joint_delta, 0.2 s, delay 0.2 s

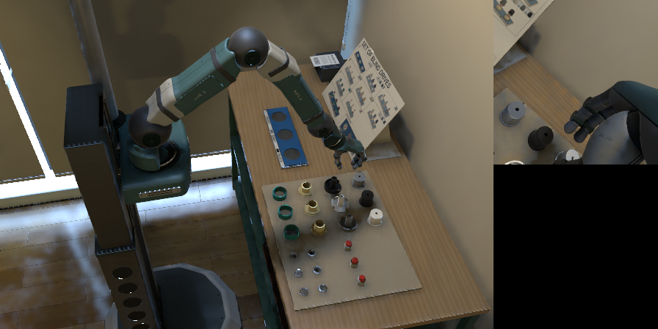R joints 0 46 105 -8 0, 650 12 209, 0 0 -100, 100 0 0, 31, tips 15 23 124, 24 70 126, 6 70 125. Torso joints 773. Base. Camera 120 -1072 1434, 13 68 -72, 98 -20 -1

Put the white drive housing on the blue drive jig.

R501494503503499499t500500500i500499500m500499500 T460
